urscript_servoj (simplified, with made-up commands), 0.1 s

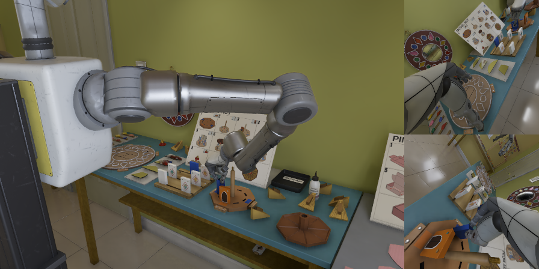R joints 66 66 -111 105 -18 -2 59, 561 -211 78, 35 -3 -93, 13 99 1, 0, tips 17 39 133, 18 59 135, 7 48 68, -11 46 60. L joints 100 100 -135 129 57 -14 30, 496 404 223, 0 0 -100, -82 57 0, 104, tips 9 10 133, 25 -112 135, 6 -113 135, -11 -113 131. Torso joints 774. Base. Camera -396 -705 650, 81 48 -33, 50 -86 -3
right: servoj([1.1499, 1.1605, -1.9398, 1.8307, -0.3124, -0.0367, 1.0275])
right: rq_move(255)
right: set_thumb([0.017, 0.039, 0.133])
right: set_index([0.018, 0.059, 0.135])
right: set_middle([0.007, 0.048, 0.068])
right: set_ring([-0.011, 0.046, 0.060])
left: servoj([1.7376, 1.7459, -2.3644, 2.2564, 0.9970, -0.2394, 0.5170])
left: rq_move(0)
left: set_thumb([0.009, 0.010, 0.133])
left: set_index([0.025, -0.112, 0.135])
left: set_middle([0.006, -0.113, 0.135])
left: set_ring([-0.011, -0.113, 0.131])
set_torso([0.774])
set_base([0.000, 0.000, 0.0000])

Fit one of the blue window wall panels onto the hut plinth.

right: servoj([1.1267, 1.1470, -1.9272, 1.8047, -0.3105, -0.0247, 1.0212])
right: set_thumb([0.021, 0.074, 0.116])
right: set_index([0.025, 0.023, 0.114])
left: servoj([1.7434, 1.7403, -2.3658, 2.2534, 1.0083, -0.2416, 0.5125])
set_torso([0.773])
set_base([0.000, 0.000, 0.0001])
